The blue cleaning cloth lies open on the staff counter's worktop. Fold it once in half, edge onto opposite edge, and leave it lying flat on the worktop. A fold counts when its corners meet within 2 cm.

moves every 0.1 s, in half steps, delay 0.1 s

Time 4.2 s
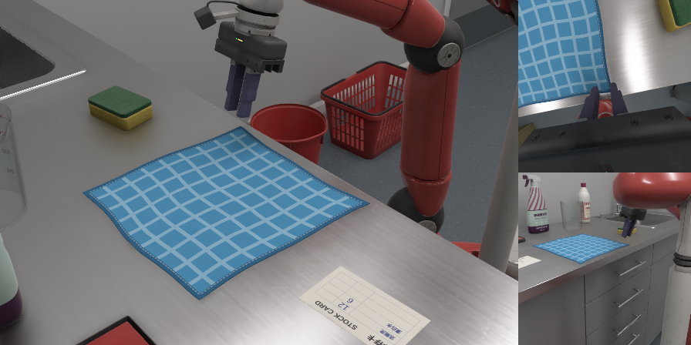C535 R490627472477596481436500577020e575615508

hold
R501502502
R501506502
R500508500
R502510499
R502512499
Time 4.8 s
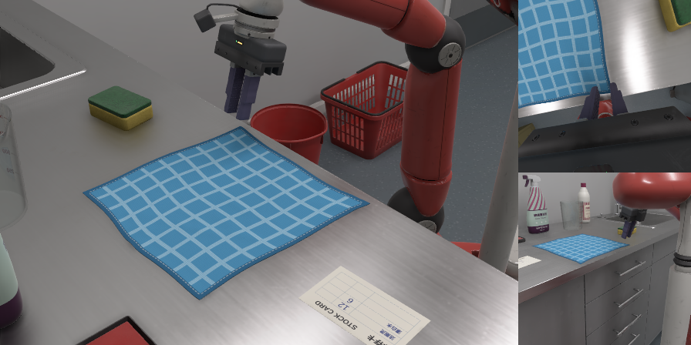C535 R490629472477596481436500577020e575615508

R502510499
R500510500
R500510500
R501510502
R501510502
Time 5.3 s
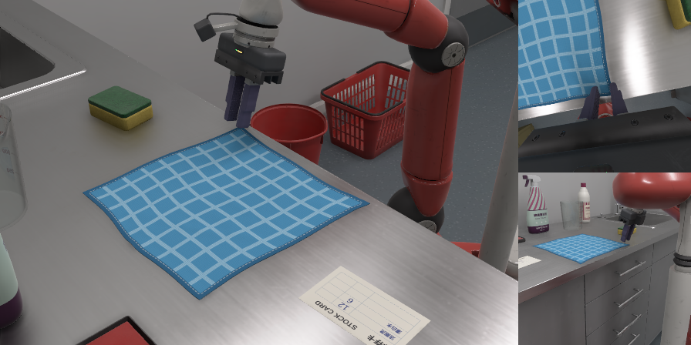C535 R490632472478596481436500577020e577615508

R501510502
R503510501
R503510501
R501508502
R501510502
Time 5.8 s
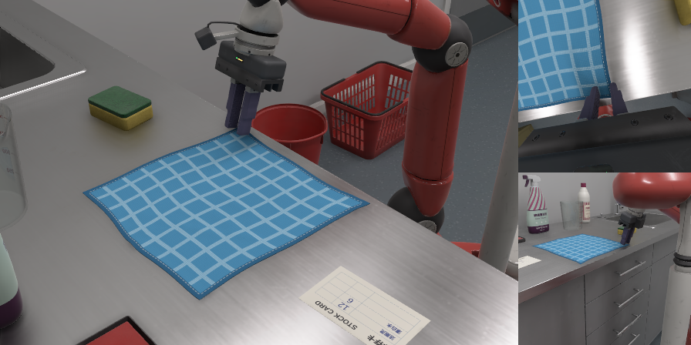C535 R490635472477596481436500577020e578615509

R501510502
R501498502
hold
hold
hold
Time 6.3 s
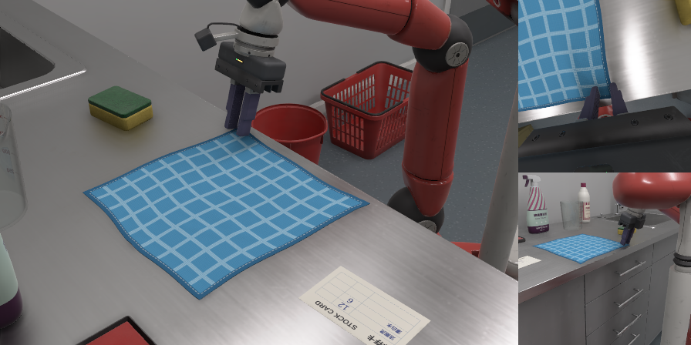C535 R490635472477596481436500577020e578615509

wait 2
R501502502
R501504502
R504504500
R507504496500498500490
R508504493
R506504494500500500494
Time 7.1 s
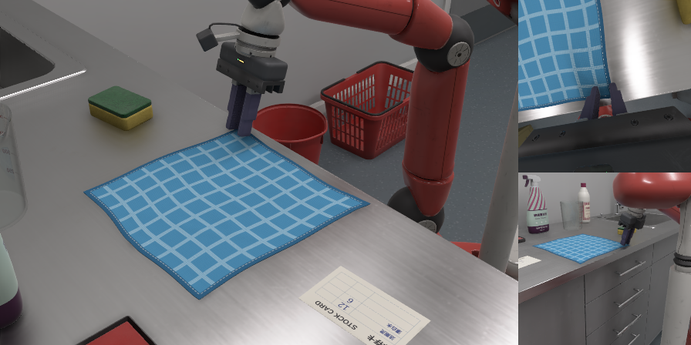C535 R491635471477595481436500577013e579615509

R504504495
R503504496
hold
R502504499
R502504499500500500495
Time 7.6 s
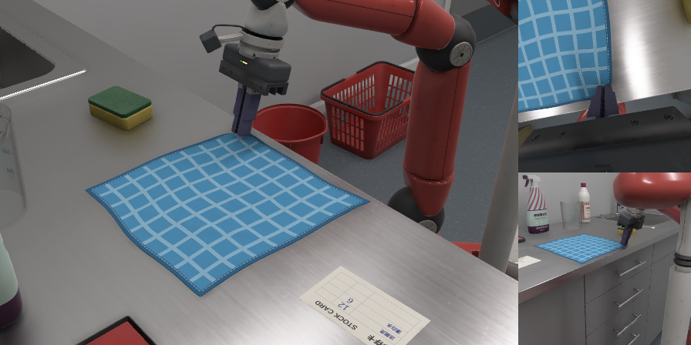C535 R491635470477595481436500577004e580615509

hold
R500500500
R499480494
R500454484503500501500
R502436467508500507500
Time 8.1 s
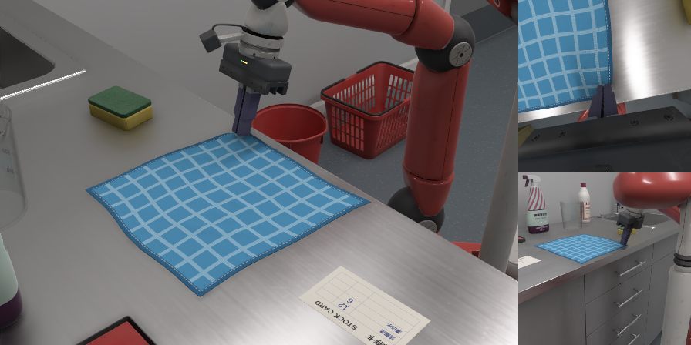C535 R491634469477595481436500577001e579615509

R506432449517500514500
R512438430522500520500
R515450419526500522500
R521466413527500524500
R524480411527500524500
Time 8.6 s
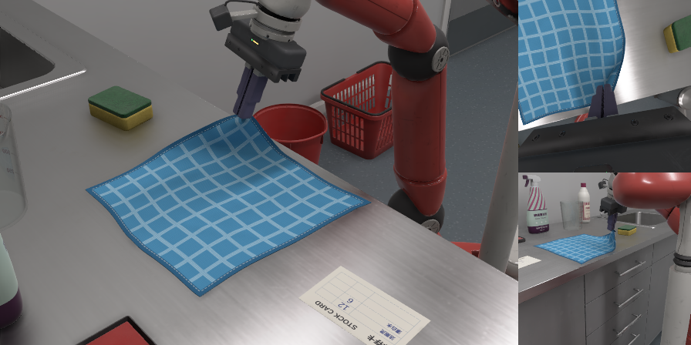C535 R493617451463593499438476575001e563617499

R532490412528498526500
R534500417528498526500
R540506428526500522500
R542512440524500519500e511514441
R545514448522500520500e531510449
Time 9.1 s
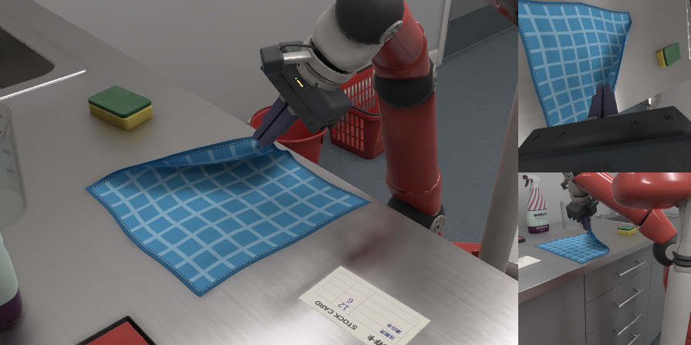C535 R501616431446582519445448566001e559620485

R555516451522500520500e546508454
R565520455521498518500e555508459
R576522468521498518500e561504474
R582524480519500517500e565502485
R579528502513500511500e557494512
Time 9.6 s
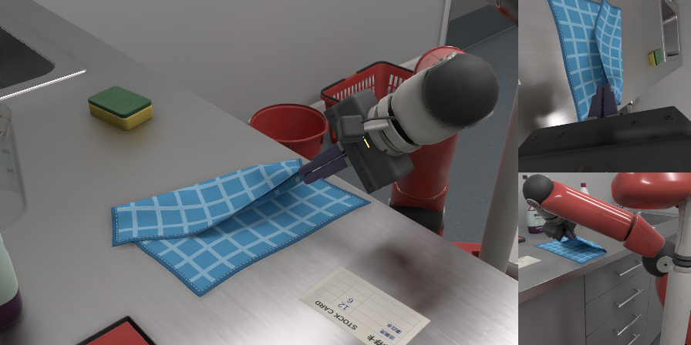C535 R516622418433566534455427552001e571622475

R572532527507500505500e541484541
R547530545e519480556
R518528545e503484551
R497520531
R496510514
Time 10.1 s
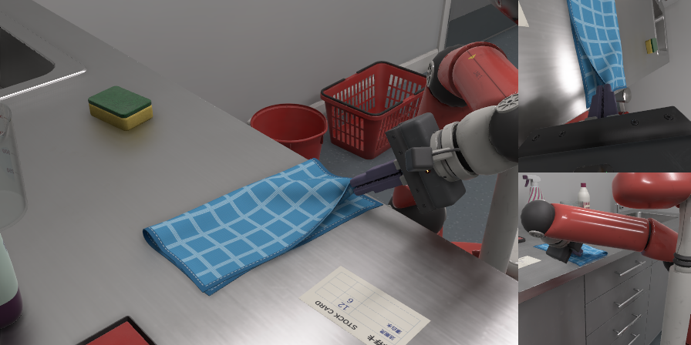C535 R531629424429559538460421547001e580618486

hold
hold
hold
R514498492
R525498484
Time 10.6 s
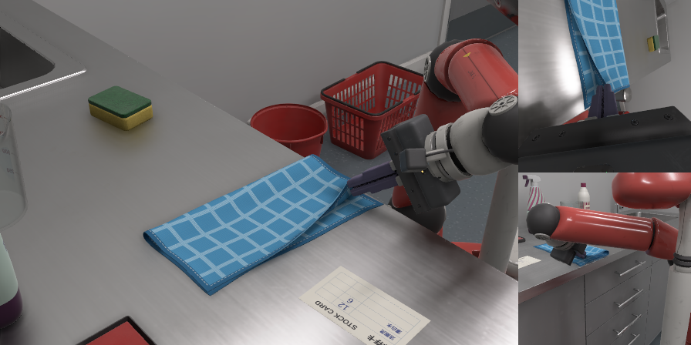C535 R532631425429560538460422547001e580618487

R520498487
hold
hold
hold
R498500501
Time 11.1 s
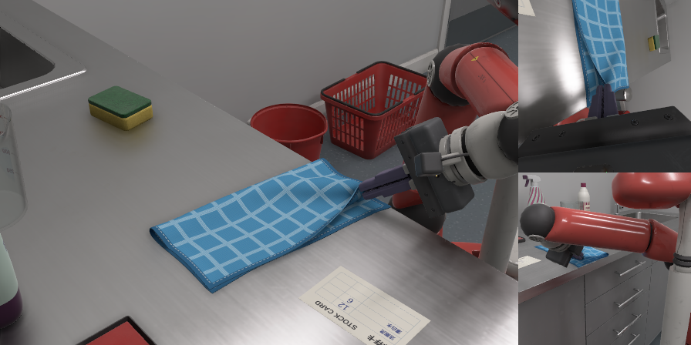C535 R534631423429559538460422547001e580618485

hold
R498500501
R496500502
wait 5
R499500503500500500514
hold
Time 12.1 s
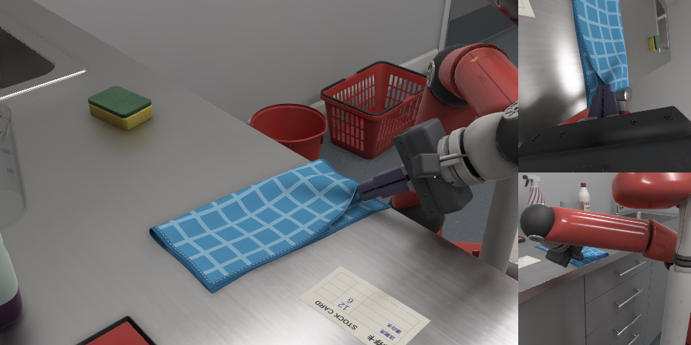C535 R534631423429559538460422547001e580618485

hold
hold
R502496499
R510482485495498498500e514508479
R519468472489496497532e524512469
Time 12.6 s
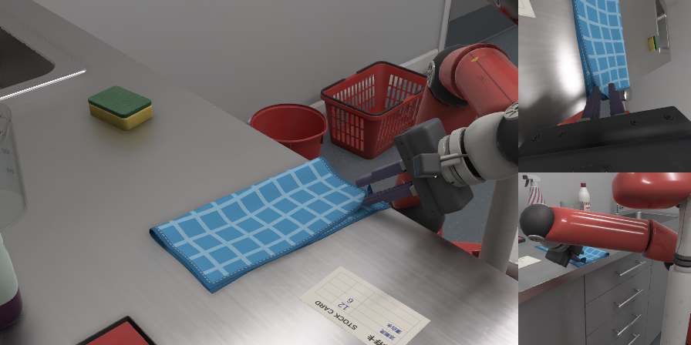C535 R534629422429560537459422548015e581619484

R521460468481492494500e520510473
R516458471475490491540
R509458475471488489535
R504460475470488491540
R503458473470490491537
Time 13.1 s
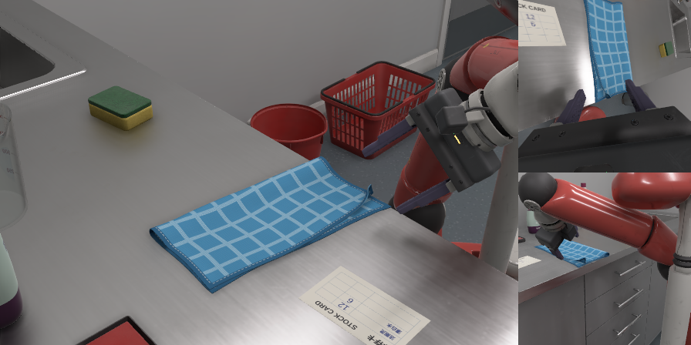C535 R538620414432571519450436559080e583620480

R502456474473492492500
R500472484482496496500
R500490496493498499500
hold
hold
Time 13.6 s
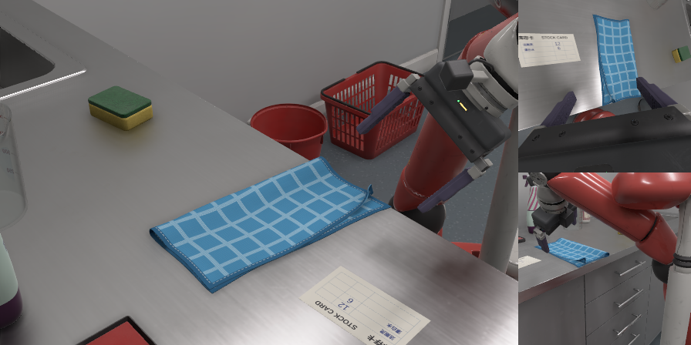C535 R539613409434575503445449565109e582621477

R495512516494496489479
R493522529488494479460
R491524537487492473461
R493526529486490471460
R494526526488488470469
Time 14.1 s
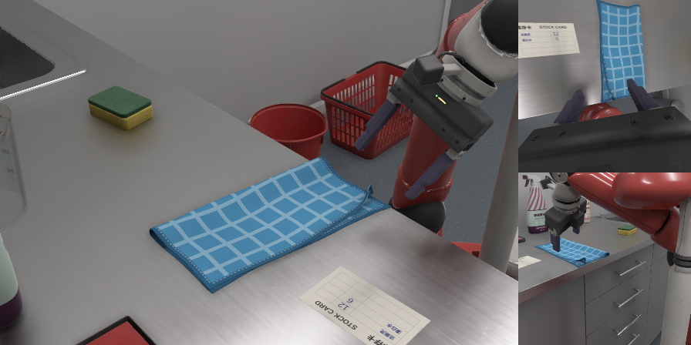C535 R537618415449586493433465566064e578617491

R496524525488488470462
R495526523490488469500
R496530523491488471500
R495532521494490476500
R497530520495492482500
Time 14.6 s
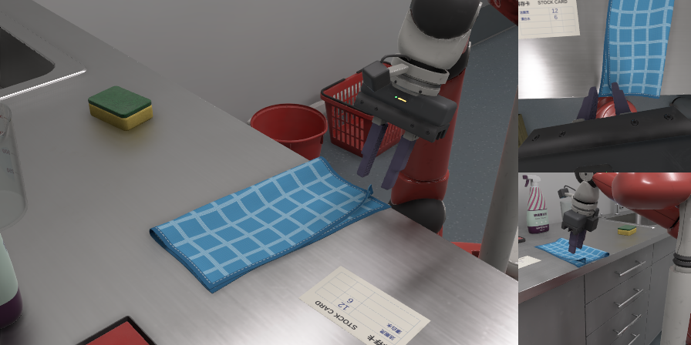C535 R536626421474595481420490560026e575615504

R500518512496494489500
hold
R501500502
hold
R499500503
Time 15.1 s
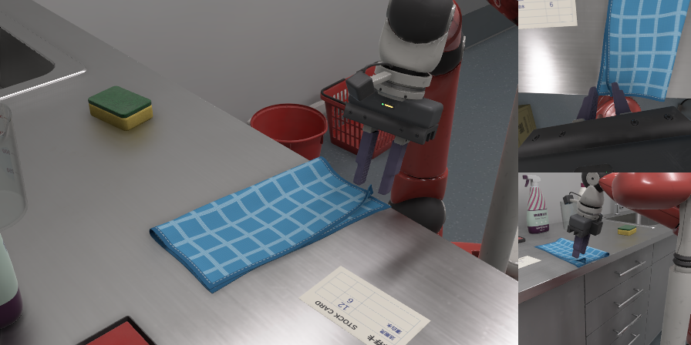C535 R536629422479595478419495558026e574615507

R499504503
R499508503
R501510502
R500510500
R500510500
R499510503
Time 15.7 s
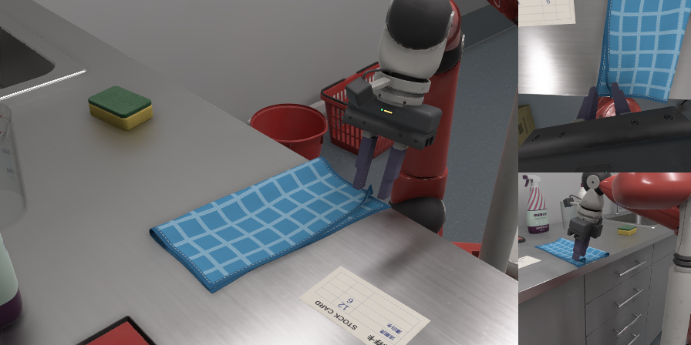C535 R536631422479595478418495558026e574615508

R499510503
R499510503
R500510500
R501510502
R501510502
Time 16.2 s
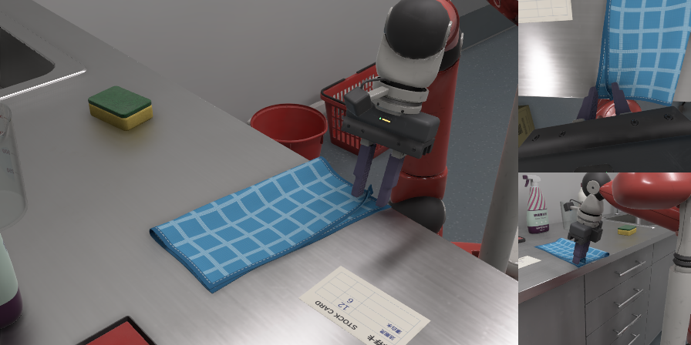C535 R536634422479595478419495558026e574615510

R501510502
R501510502
R501498502
hold
R498500501
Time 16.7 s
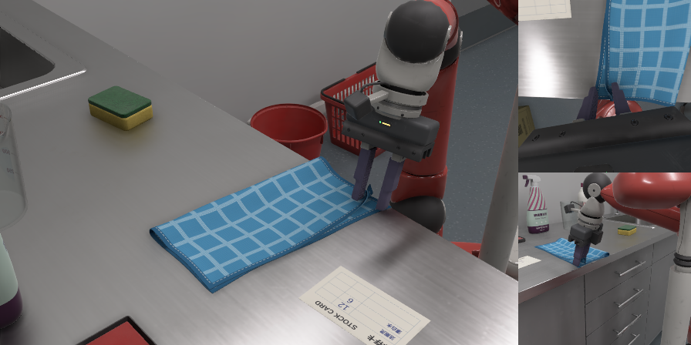C535 R536635422479595478419496558026e574615510

hold
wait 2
R501502502
R501502502500500500492
R503502501
R505502497501500502490
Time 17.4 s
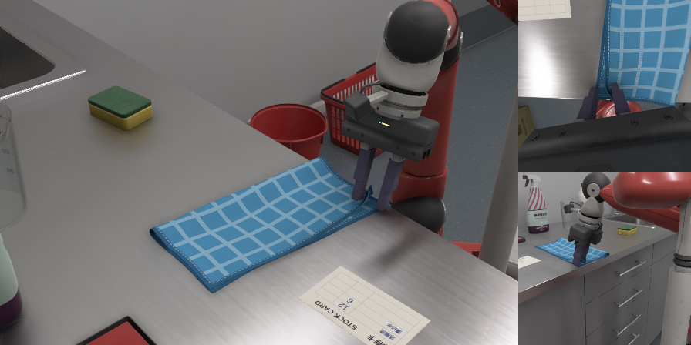C535 R536635422479595478419495558021e574615510

R507502496
R505502497500500500497
R505502497
R505502497
hold
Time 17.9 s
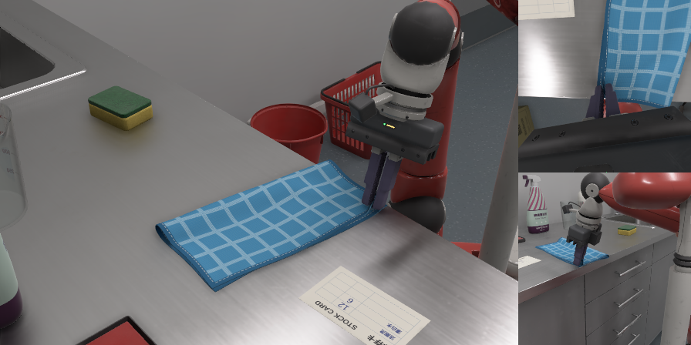C535 R537635421479595478419495558006e574615509

hold
hold
R501496502
R501490502501500497500
R500490500502502492500
R502496499504502486514
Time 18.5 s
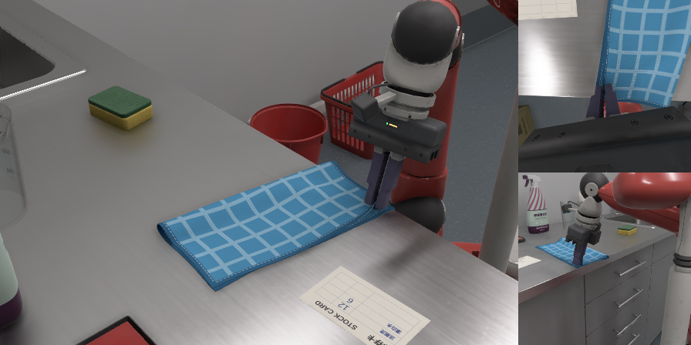C535 R538634421480596479418496558006e575615507

R509500495506500481500
R516500491505498479516
R520500487507500480500
R521500488509500484500
R514506492
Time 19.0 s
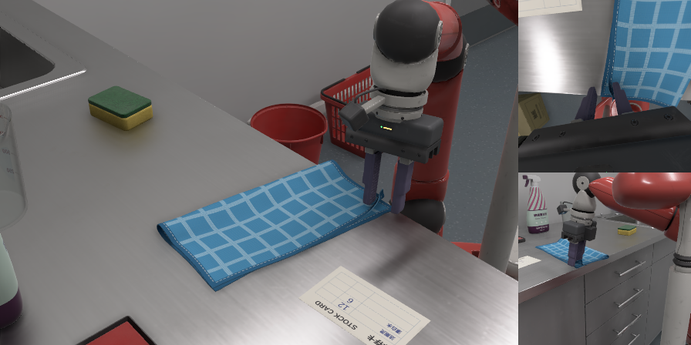C535 R541634418495598483419506558030e574615500

R506510499
R503506501
hold
R503490501
R501474502
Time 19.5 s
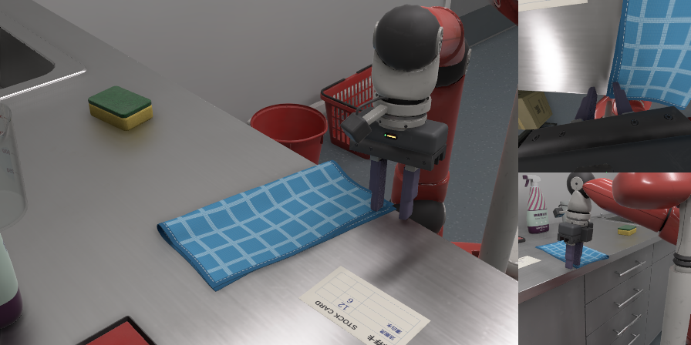C535 R543635417499599486419507558030e574616497

R501454502493500508500
R499444503488500516500
R502460504
hold
hold
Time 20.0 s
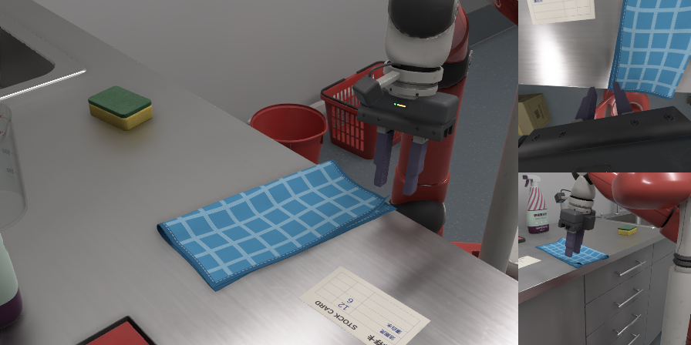C535 R543625417492598481418505558030e574616496

R499498503498500501500
R499498503
hold
R497502504501502502493
R485512510499508510500
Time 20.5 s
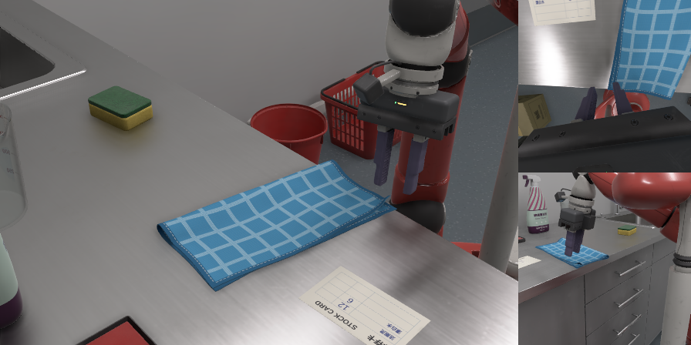C535 R543625417491598480419504558030e574616497

R474522519497512520500
R477530520499512519500
R488532511500508512500
R496530505499504507500
R499522503
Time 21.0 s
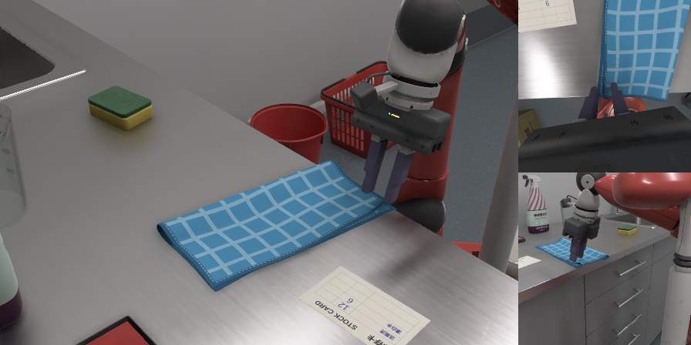C535 R538632420478596481424495565023e575615507

R501514502
R501510502
hold
R501502502502500499494
R502504499
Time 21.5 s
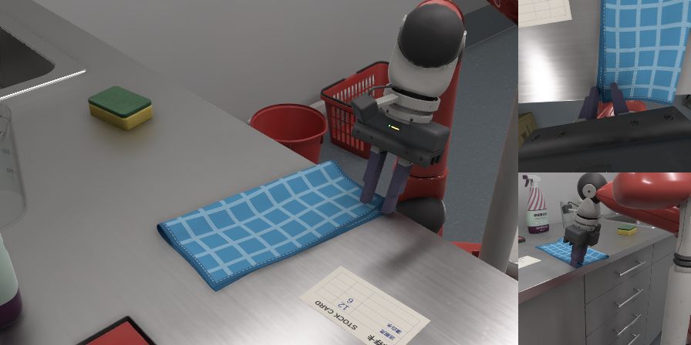C535 R538635420477595481424495565020e575615508

R502502499500500500495
R504502498
R505502497500500500496
R507502496
R505502497
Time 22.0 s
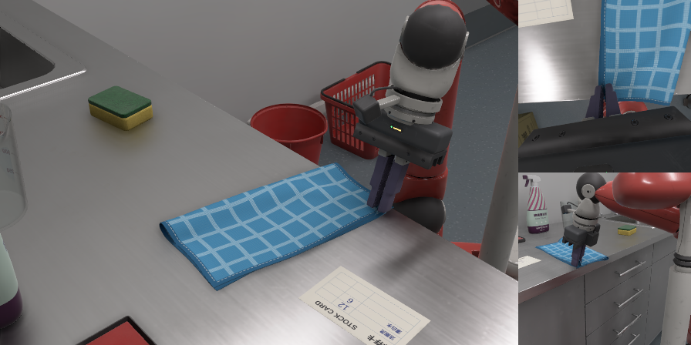C535 R539635420477595481424495565006e575615507

hold
hold
hold
R503496501499500498500
R503490501500500496500
R501490502501500490500
